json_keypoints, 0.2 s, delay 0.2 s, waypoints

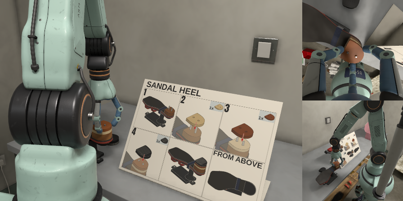R 322 61 139, 0 0 -100, -34 -94 0, 54, tips 0 -33 147, 32 19 146, -31 18 146. Base. Camera -429 -278 497, 92 22 -32, 24 -97 1
{"arm": {"points": [322.1, 60.9, 258.7, 334.9, 95.4, 138.6, 309.5, 25.7, 138.7], "thumb": [0.0, -33.1, 146.6], "index": [31.5, 18.6, 146.3], "middle": [-30.8, 18.0, 146.4]}, "base": [0.0, 0.0, 0.000]}

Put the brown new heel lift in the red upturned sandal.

{"arm": {"points": [322.1, 60.9, 260.5, 336.3, 99.4, 140.4, 308.0, 21.7, 140.6], "thumb": [0.0, -39.8, 146.6], "index": [34.5, 20.7, 146.3], "middle": [-34.8, 20.6, 146.3]}, "base": [-0.1, -0.2, 0.000]}
